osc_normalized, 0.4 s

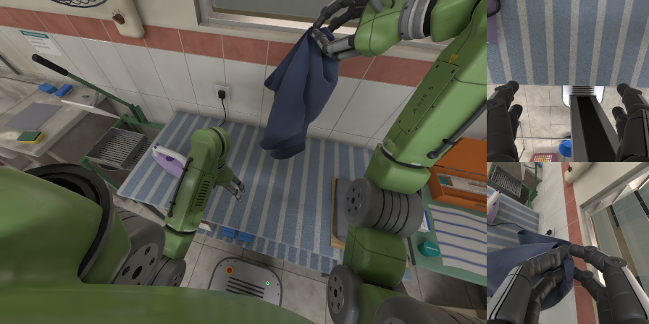R 563 -21 1467, 58 69 -44, 65 -7 75, 0, tips 17 -4 146, 18 10 145, -18 9 148, -18 -7 147. L 349 172 1041, 0 0 -100, 0 -100 0, 126, tips 18 74 147, 18 -74 147, -18 -74 147, -18 74 147. Base. Camera 101 20 1635, 53 15 -83, 27 -96 0

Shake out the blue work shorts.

[0.000, 0.000, 0.000, 0.000, 0.000, 0.000, 1.00, 0.000, 0.000, 0.000, 0.000, 0.000, 0.000, 0.000, 0.000, 0.000, 0.000, 0.000, 0.000, 0.000, 0.000, 0.000, 0.000, 0.000, 0.000, -1.00, 0.000, 0.000, 0.000, 0.000, 0.000, 0.000, 0.000, 0.000, 0.000, 0.000, 0.000, 0.000, 0.000, 0.000, 0.000]
